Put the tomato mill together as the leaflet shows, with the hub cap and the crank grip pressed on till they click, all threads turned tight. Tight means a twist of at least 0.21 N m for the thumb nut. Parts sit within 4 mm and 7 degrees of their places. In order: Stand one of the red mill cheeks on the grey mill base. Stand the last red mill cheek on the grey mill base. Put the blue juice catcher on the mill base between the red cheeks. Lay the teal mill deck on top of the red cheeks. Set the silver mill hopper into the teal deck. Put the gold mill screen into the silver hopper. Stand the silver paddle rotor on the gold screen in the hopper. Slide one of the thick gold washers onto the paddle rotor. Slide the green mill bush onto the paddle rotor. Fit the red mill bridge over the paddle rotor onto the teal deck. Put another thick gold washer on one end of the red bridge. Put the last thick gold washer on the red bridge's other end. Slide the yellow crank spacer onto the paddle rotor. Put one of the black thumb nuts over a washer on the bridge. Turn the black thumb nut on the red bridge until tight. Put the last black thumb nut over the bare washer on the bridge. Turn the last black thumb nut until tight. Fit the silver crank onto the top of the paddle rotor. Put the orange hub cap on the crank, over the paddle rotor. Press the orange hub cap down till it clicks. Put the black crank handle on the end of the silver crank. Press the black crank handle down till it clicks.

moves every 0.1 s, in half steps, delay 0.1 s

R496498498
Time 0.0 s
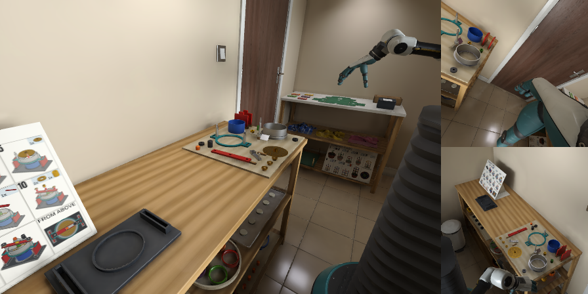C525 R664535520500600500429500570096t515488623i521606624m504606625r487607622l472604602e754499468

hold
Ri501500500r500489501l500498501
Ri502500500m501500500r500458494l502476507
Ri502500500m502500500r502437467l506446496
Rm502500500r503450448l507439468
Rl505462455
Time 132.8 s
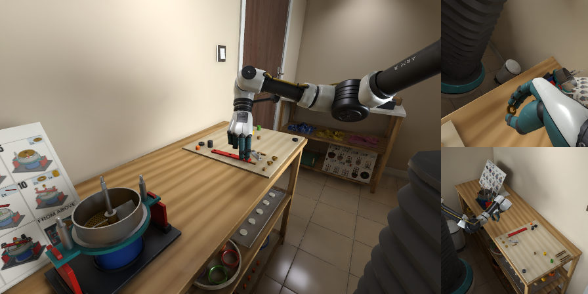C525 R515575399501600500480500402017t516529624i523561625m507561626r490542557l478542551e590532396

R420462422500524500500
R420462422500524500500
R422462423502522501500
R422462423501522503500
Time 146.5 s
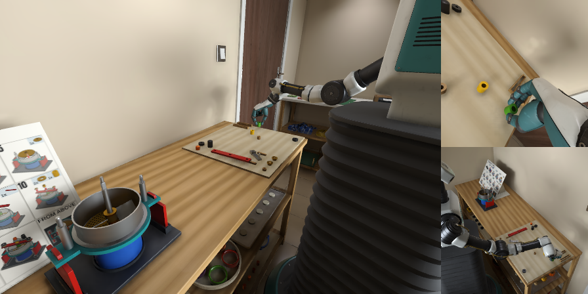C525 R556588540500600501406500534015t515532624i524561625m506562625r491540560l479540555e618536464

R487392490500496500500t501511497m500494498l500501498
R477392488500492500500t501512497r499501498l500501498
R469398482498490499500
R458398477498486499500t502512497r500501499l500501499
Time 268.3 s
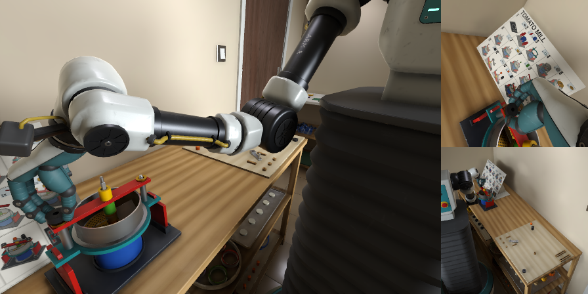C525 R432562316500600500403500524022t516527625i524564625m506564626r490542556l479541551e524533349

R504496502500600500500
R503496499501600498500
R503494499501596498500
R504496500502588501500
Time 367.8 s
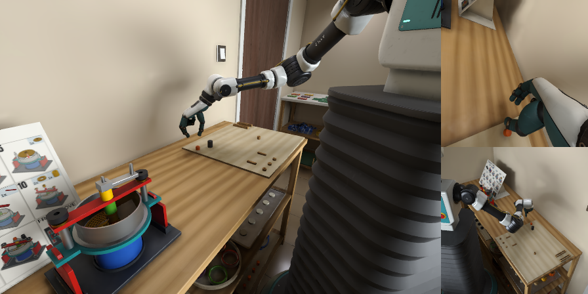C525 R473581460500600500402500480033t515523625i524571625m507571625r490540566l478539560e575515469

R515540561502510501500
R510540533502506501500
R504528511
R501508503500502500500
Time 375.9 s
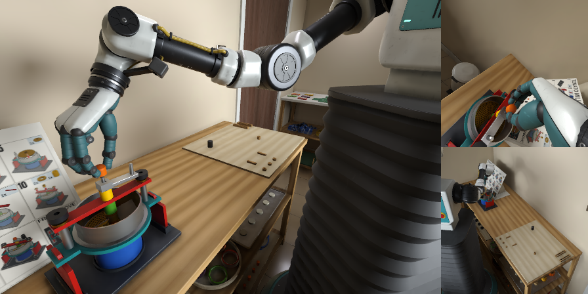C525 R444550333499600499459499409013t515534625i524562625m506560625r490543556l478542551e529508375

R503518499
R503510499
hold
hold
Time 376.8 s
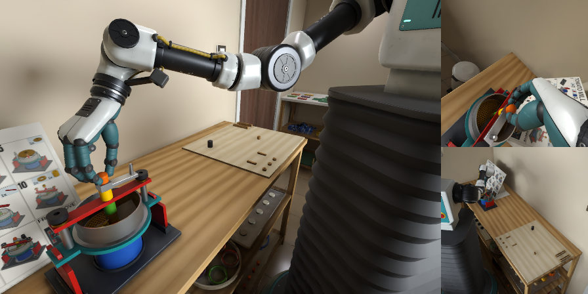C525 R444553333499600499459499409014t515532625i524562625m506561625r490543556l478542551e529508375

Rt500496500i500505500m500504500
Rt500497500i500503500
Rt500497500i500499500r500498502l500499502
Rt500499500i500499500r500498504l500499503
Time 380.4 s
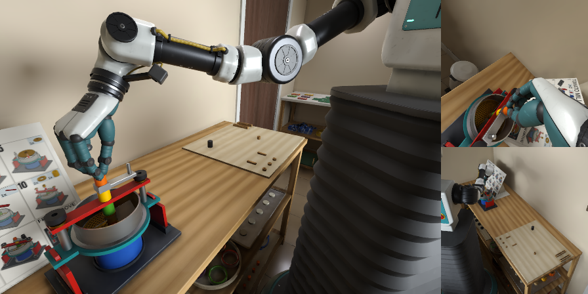C525 R443551332498600500459499409000t516541624i525554626m506545622r490541562l478540556e527505374

hold
R507554499
R509556499
hold
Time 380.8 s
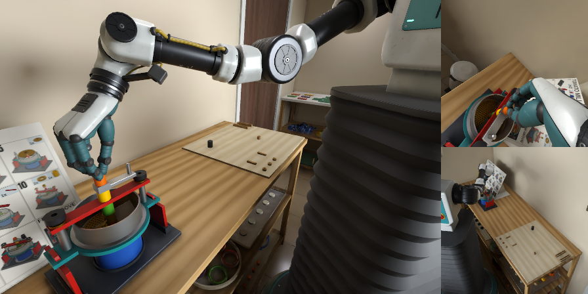C525 R443551332498600499459499409000t516541624i525554626m506545622r490541562l478540556e527504374

R509558499
hold
hold
hold
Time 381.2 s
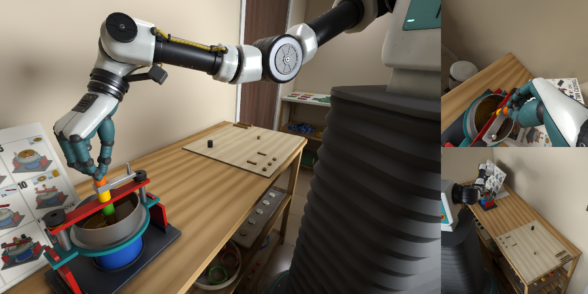C525 R443551332498600499459498409000t516541624i525554626m506545622r490541562l478540556e527504374

hold
hold
hold
hold
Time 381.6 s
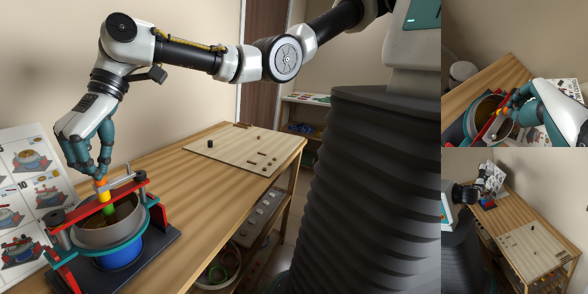C525 R443551332498600499459498409000t516541624i525554626m506545622r490541562l478540556e527504374

hold
hold
hold
hold
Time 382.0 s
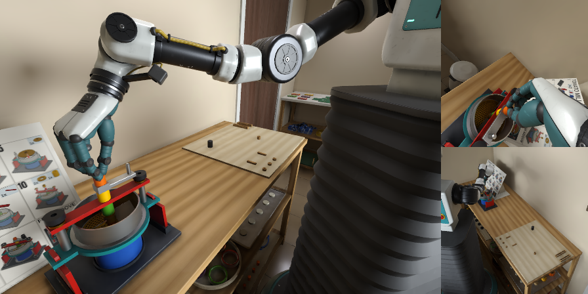C525 R443551332498600499459498409000t516541624i525554626m506545622r490541562l478540556e527504374

hold
hold
hold
hold
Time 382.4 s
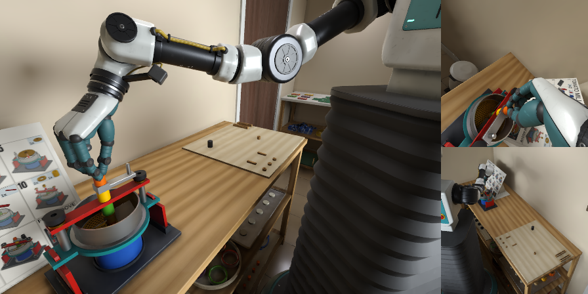C525 R443551332498600499459498409000t516541624i525554626m506545622r490541562l478540556e527504374

hold
hold
hold
hold
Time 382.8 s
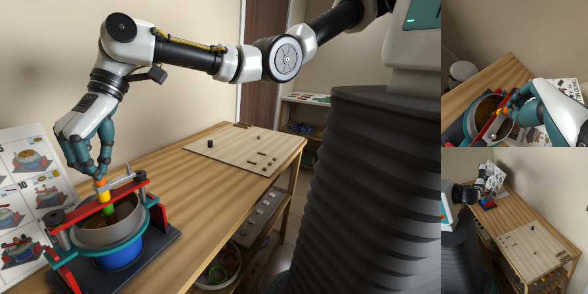C525 R443551332498600499459498409000t516541624i525554626m506545622r490541562l478540556e527504374

hold
hold
hold
hold
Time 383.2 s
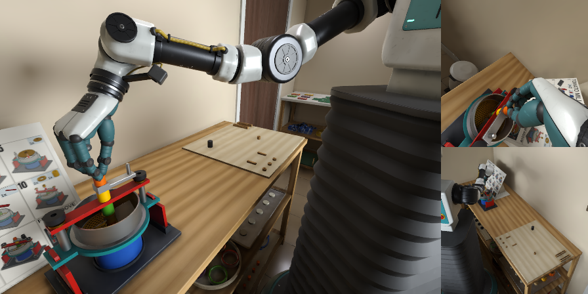C525 R443551332498600499459498409000t516541624i525554626m506545622r490541562l478540556e527504374

hold
R509538499
R509516499
R507498499
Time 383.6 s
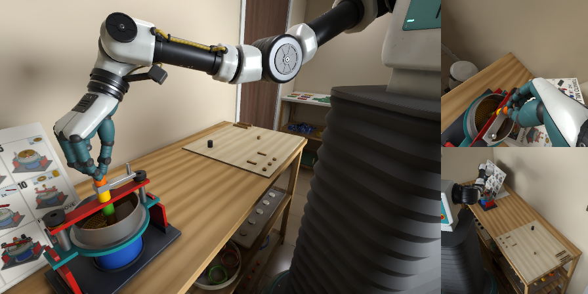C525 R443551333499600500459499409000t516542624i525555626m506546622r490541562l478540556e527505374

R508482497t499505499i498495499
R507480499t500501500i500499500m500500499
Rt500496500i501505500m500505499r500500501l500500501
R506492501t499483500i501516500m501518501r500500502l500500502
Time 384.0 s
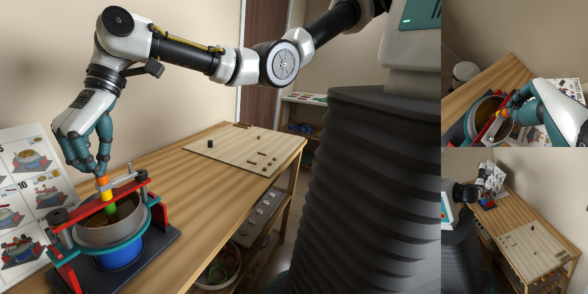C525 R444549332500600501459501409000t517542624i524553626m506548623r490541562l478540556e528506374

Rt498483500i500517500m501519502
Rt498486500i499512500m500516502r500500502l500500502
Rr500500502l501500501
Rr500500502l501500501
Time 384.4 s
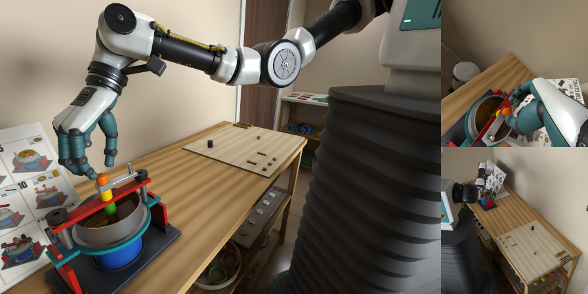C525 R444548333500600500459501409029t515525624i524570626m507568625r490541564l478539558e528506374

hold
hold
R503498499l500500501
R502506496
R500514496
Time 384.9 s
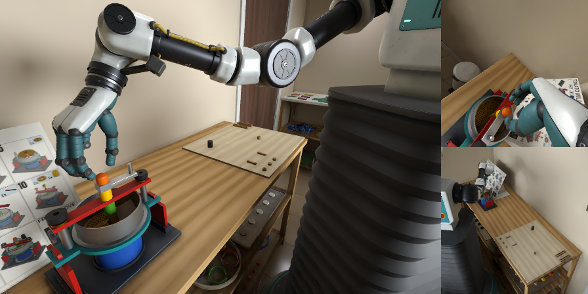C525 R444549332500600500459501409032t515523624i524570625m507570625r490541566l479539560e528506374

R500518496
R499516497
R501510498
hold
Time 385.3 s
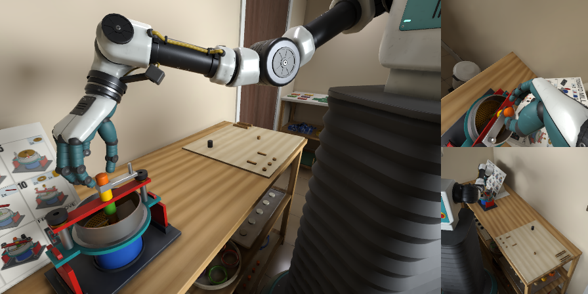C525 R443553332500600500459501409032t515523624i524570625m507570625r490541566l479539560e527505374

hold
Rt500504500i500495500m500495500
hold
R503496499t500504500i500494500m500495500
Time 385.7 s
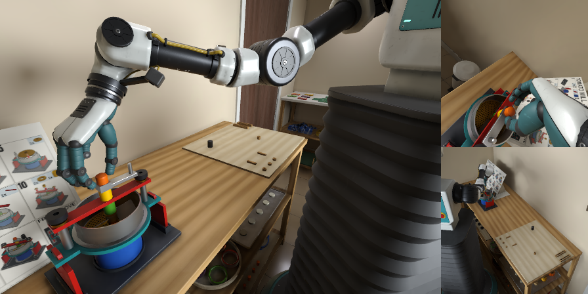C525 R443553332500600500459501409026t515526624i524567626m507566625r490541566l479539560e527505374

Rt500503500i500494500m500495500
Rt500503500i500494500m500495500
Rt500498500i500494500m500495500
Ri500494500m500495500
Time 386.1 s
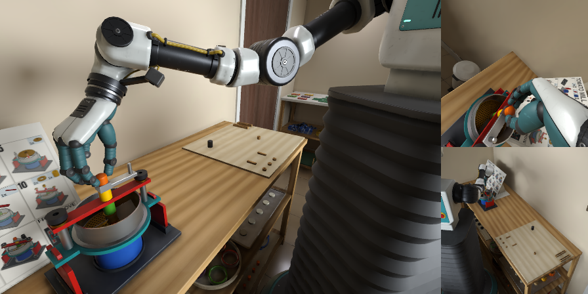C525 R443553332500600500459501409018t515527624i524560626m507560625r490541566l479539560e527505374

Rt500498500i500494500m500495500
Ri499494500m500495500
Rm500495500
Rt500502500i499498499
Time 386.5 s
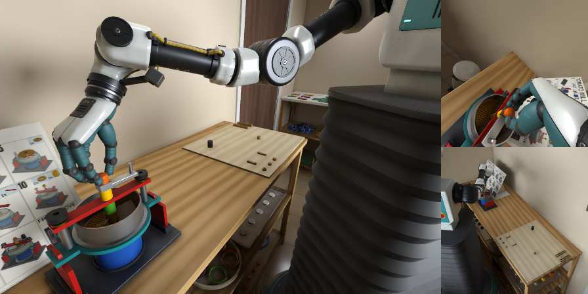C525 R443553332500600500459501409015t515524624i524554626m507555626r490541566l479539560e527505374

Rt501509498i499496498m499498498l500500499
Rt502517496i499494497m499496497r500500497l500500497
Rt502518496i499493498m499495497l501500497
Rt501515496i498493497r500500497
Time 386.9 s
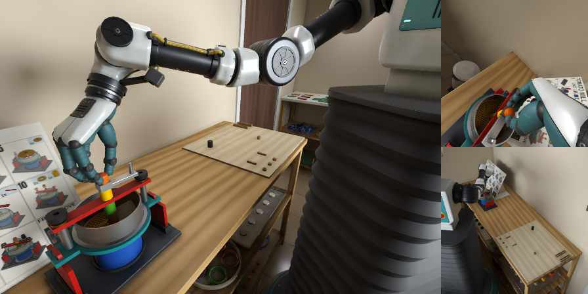C525 R443553332500600500459501409012t515527624i524554626m506555625r490541563l479539557e527505374

R503490499i498491497m500493497r500500497l501501498
R503486499t501514497l501500498
R503486499r500500497l500500498
Rt501515496m499492496r500500497l500500498
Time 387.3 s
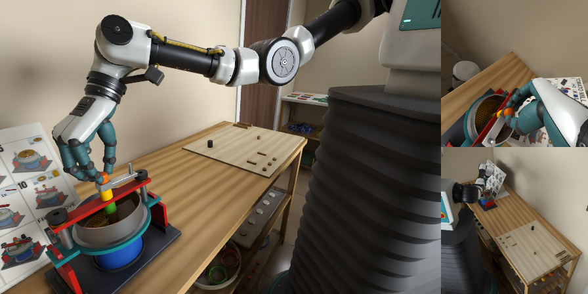C525 R443552332501600501459501409012t515527624i525553626m507555626r490540561l479540555e527505374

R503490497t501518495i497491496m499491495l500500498
Rt502520494i497490496m499490495r500501497l500501498
Ri497489496l500501498
R503490499
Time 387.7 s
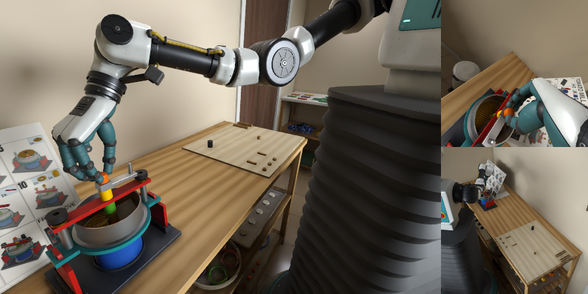C525 R443552332500600500459501409011t515528624i525553626m507554625r490541557l479541552e527505374

Rr500501499l500501499
R504494502t502518494i496491496m499491495l500501499
R504496502t502517495m499492496r499501499
R506498502i497491496r499501499
R505500504t502516495
